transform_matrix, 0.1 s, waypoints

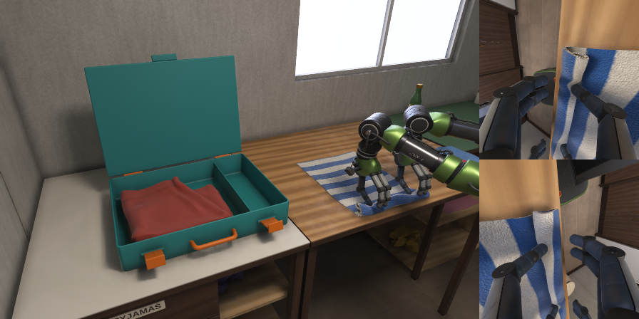R 549 146 40, -50 16 -85, -81 26 53, 34, tips 0 -27 145, 12 24 147, -12 25 147. L 600 307 41, -50 16 -85, 81 -26 -53, 34, tips 0 27 146, 12 -25 147, -12 -24 147. Base. Camera 252 1156 620, 68 -58 -46, -65 -76 -1
right matrix: -0.306 -0.810 -0.501 0.549 -0.952 0.261 0.160 0.146 0.001 0.526 -0.851 0.040; gripper: 0.034; thumb: 0.000 -0.027 0.145; index: 0.012 0.024 0.147; middle: -0.012 0.025 0.147
left matrix: 0.304 0.809 -0.503 0.600 0.953 -0.259 0.159 0.307 -0.002 -0.528 -0.849 0.041; gripper: 0.034; thumb: 0.000 0.027 0.146; index: 0.012 -0.025 0.147; middle: -0.012 -0.024 0.147
base: 0.000 0.000 0.000

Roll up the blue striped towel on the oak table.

right matrix: -0.298 -0.818 -0.492 0.548 -0.955 0.254 0.156 0.146 -0.003 0.516 -0.856 0.040; thumb: 0.000 -0.026 0.145; index: 0.012 0.025 0.147
left matrix: 0.304 0.810 -0.502 0.599 0.953 -0.257 0.162 0.307 0.002 -0.528 -0.850 0.039; gripper: 0.037; thumb: 0.000 0.029 0.146; middle: -0.012 -0.025 0.147
